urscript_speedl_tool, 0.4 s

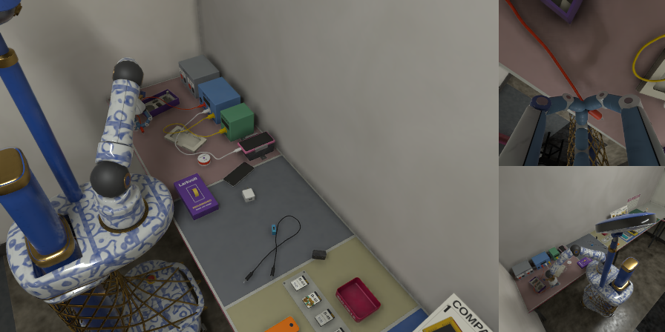R -481 1140 1305, 4 100 -5, 72 -7 -69, 0, tips 0 -3 131, 9 7 132, -8 4 131. Base. Camera 1180, 0 73 69, 100 0 0

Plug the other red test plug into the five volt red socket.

speedl(in_tool([0.027, -0.010, -0.092, 0.29, 0.30, -0.76]), a=5)
rq_move(246)
set_thumb([0.000, 0.004, -0.003])
set_index([-0.004, -0.003, -0.006])
set_middle([0.003, -0.003, -0.006])
set_base([0.000, 0.000, 0.000])
